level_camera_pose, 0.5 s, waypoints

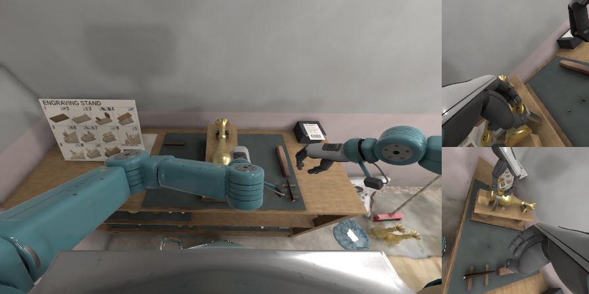R 291 440 252, 0 100 0, -76 0 65, 16, tips 16 31 124, 24 62 125, 7 62 125. L 59 433 249, 0 98 18, 1 18 -98, 26, tips 15 -26 125, 24 -67 125, 6 -67 126. Base. Head 0 52. Camera 643, 0 79 61, 100 0 0
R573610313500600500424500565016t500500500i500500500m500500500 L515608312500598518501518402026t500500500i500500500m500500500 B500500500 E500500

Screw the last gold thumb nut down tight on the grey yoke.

Rt500499500 L515608313500598518470517406009t501492497i500506499m500507498
